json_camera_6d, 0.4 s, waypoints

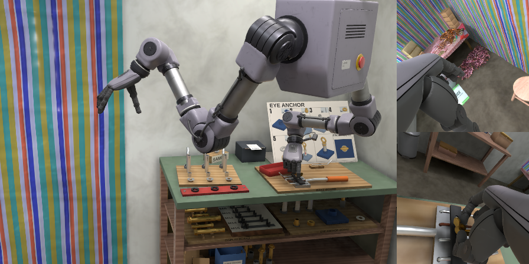R 410 187 1786, 5 96 26, -31 27 -91, 3, tips 17 33 107, 22 58 108, 5 45 63, -12 42 56, -28 39 51. L -252 -74 1385, -7 95 31, 100 4 9, 96, tips 15 12 123, 26 -105 124, 5 -106 125, -16 -106 122, -40 -102 103. Base. Camera 704, 3 -96 -28
{"right": {"position": [0.410, 0.187, 1.786], "rotation": [0.951, 0.034, -0.308, -0.306, 0.268, -0.914], "gripper": 0.003, "thumb": [0.017, 0.033, 0.107], "index": [0.022, 0.058, 0.108], "middle": [0.005, 0.045, 0.063], "ring": [-0.012, 0.042, 0.056], "little": [-0.028, 0.039, 0.051]}, "left": {"position": [-0.252, -0.074, 1.385], "rotation": [-0.068, -0.314, 0.947, 0.995, 0.044, 0.086], "gripper": 0.096, "thumb": [0.015, 0.012, 0.123], "index": [0.026, -0.105, 0.124], "middle": [0.005, -0.106, 0.125], "ring": [-0.016, -0.106, 0.122], "little": [-0.040, -0.102, 0.103]}, "base": [0.000, 0.000, 0.000]}

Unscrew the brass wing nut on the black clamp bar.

{"right": {"position": [0.411, 0.188, 1.785], "rotation": [0.971, 0.011, -0.240, -0.234, 0.269, -0.934], "gripper": 0.004, "thumb": [0.017, 0.032, 0.107], "index": [0.022, 0.059, 0.108], "middle": [0.005, 0.045, 0.063], "ring": [-0.012, 0.042, 0.056], "little": [-0.028, 0.039, 0.051]}, "left": {"position": [-0.252, -0.074, 1.384], "rotation": [-0.067, -0.315, 0.947, 0.996, 0.043, 0.085], "gripper": 0.096, "thumb": [0.015, 0.012, 0.123], "index": [0.026, -0.105, 0.124], "middle": [0.005, -0.106, 0.125], "ring": [-0.016, -0.106, 0.122], "little": [-0.040, -0.102, 0.103]}, "base": [0.000, 0.000, 0.000]}
